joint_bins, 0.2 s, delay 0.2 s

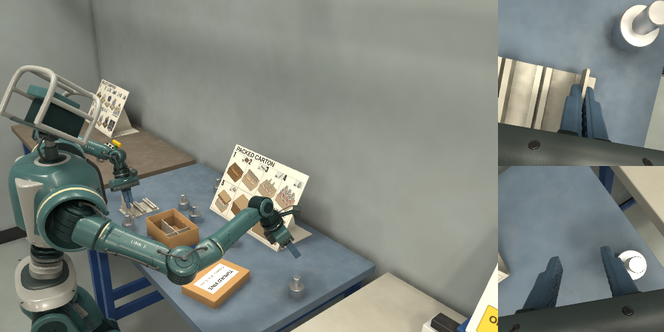R joints 64 36 -48 69 -136 76 30, 679 -330 125, 54 -8 -84, -15 -99 0, 46. L joints 64 98 -86 128 -82 57 -54, 296 329 51, 7 -36 -93, -98 -21 0, 2. Torso joints 438. Base. Camera -2 -1373 958, 41 82 -40, 90 -44 1

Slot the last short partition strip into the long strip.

128 128 128 128 128 128 128 107 134 119 141 139 115 133 192 0 128 128 128 128
